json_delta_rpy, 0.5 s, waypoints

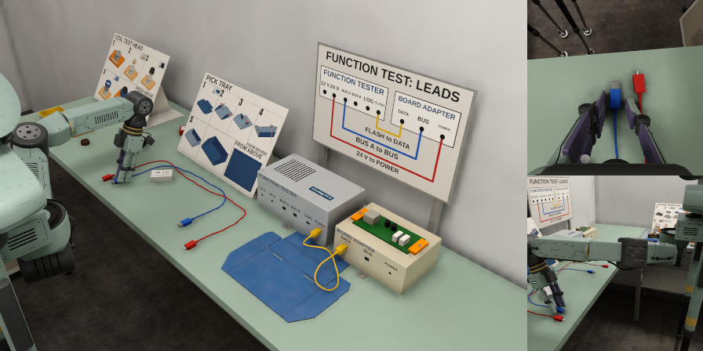R 614 377 25, -37 4 -93, 9 100 0, 31. Base. Camera -5 -968 909, 58 62 -53, 73 -68 0

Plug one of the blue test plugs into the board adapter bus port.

{"arm": {"position": {"x": 0.0, "y": -0.2, "z": -1.1}, "grip": 0.00}}
